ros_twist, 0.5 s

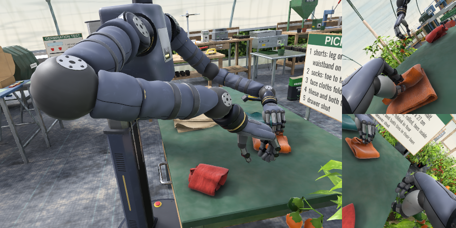R 415 -268 953, 9 5 -99, 88 47 11, 25, tips 15 27 124, 21 66 125, 4 67 125, -13 67 121, -27 69 109. L 507 44 865, 1 -57 -82, -2 82 -57, 2, tips 15 -35 125, 21 -53 126, 4 -53 127, -12 -47 122, -28 -49 110. Base. Camera 339 -830 1317, -24 89 -38, 97 22 -9

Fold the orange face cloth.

right_twist: {linear: {x: 0.000, y: 0.000, z: 0.000}, angular: {x: 0.00, y: 0.00, z: 0.00}}
right_gripper: {position: 0.024}
right_thumb: {thumb_x: 0.000, thumb_y: 0.000, thumb_z: 0.000}
right_index: {index_x: 0.000, index_y: 0.000, index_z: 0.000}
right_middle: {middle_x: 0.000, middle_y: 0.000, middle_z: 0.000}
right_ring: {ring_x: 0.000, ring_y: 0.000, ring_z: 0.000}
right_little: {little_x: 0.000, little_y: 0.000, little_z: 0.000}
left_twist: {linear: {x: 0.000, y: 0.008, z: -0.014}, angular: {x: -0.04, y: 0.00, z: 0.01}}
left_gripper: {position: 0.000}
left_thumb: {thumb_x: 0.000, thumb_y: 0.000, thumb_z: 0.000}
left_index: {index_x: 0.000, index_y: 0.000, index_z: 0.000}
left_middle: {middle_x: 0.000, middle_y: 0.000, middle_z: 0.000}
left_ring: {ring_x: 0.000, ring_y: 0.000, ring_z: 0.000}
left_little: {little_x: 0.000, little_y: 0.000, little_z: 0.000}
cmd_vel: {linear: {x: 0.000, y: 0.000}, angular: {z: 0.000}}
